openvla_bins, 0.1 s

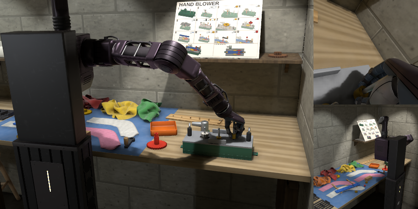R 308 121 1284, 6 94 32, 95 -15 27, 11, tips 12 26 104, 20 51 105, 5 49 105, -8 36 47, -18 36 43. Base. Camera 579, -4 -96 -29

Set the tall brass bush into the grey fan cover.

128 128 128 128 128 128 0 127 123 129 129 132 129 128 130 129 128 128 128 128 128 128 128 128 128
